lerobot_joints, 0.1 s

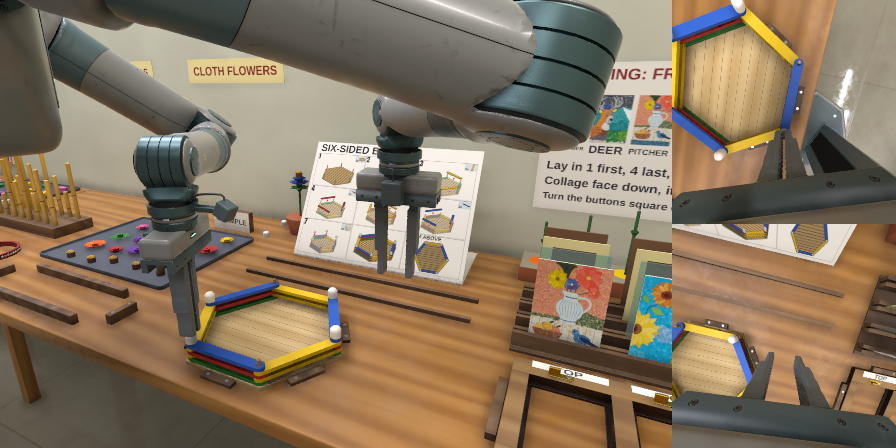R joints 68 40 -88 105 71 -83 37, 560 -199 121, 0 0 -100, 49 -87 0, 36. L joints 56 3 -108 125 52 -95 80, 245 -61 67, 0 0 -100, -72 -69 0, 6. Torso joints 805. Base. Camera 50 -682 440, 59 74 -32, 78 -62 -1
{"right_j1.pos": 68.5, "right_j2.pos": 40.1, "right_j3.pos": -88.1, "right_j4.pos": 105.5, "right_j5.pos": 70.6, "right_j6.pos": -82.9, "right_j7.pos": 37.2, "right_grip.pos": 28, "left_j1.pos": 56.2, "left_j2.pos": 2.6, "left_j3.pos": -107.5, "left_j4.pos": 125.2, "left_j5.pos": 51.9, "left_j6.pos": -95.4, "left_j7.pos": 79.9, "left_grip.pos": 4, "t1.pos": 805.2, "forward.pos": 0.0, "left.pos": 0.0, "turn_left.pos": 0.0}

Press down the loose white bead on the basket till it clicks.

{"right_j1.pos": 68.6, "right_j2.pos": 40.1, "right_j3.pos": -88.0, "right_j4.pos": 105.5, "right_j5.pos": 70.9, "right_j6.pos": -83.0, "right_j7.pos": 37.2, "right_grip.pos": 28, "left_j1.pos": 55.8, "left_j2.pos": 2.9, "left_j3.pos": -108.1, "left_j4.pos": 124.6, "left_j5.pos": 51.3, "left_j6.pos": -94.8, "left_j7.pos": 79.6, "left_grip.pos": 6, "t1.pos": 803.5, "forward.pos": 0.1, "left.pos": -0.1, "turn_left.pos": 0.0}
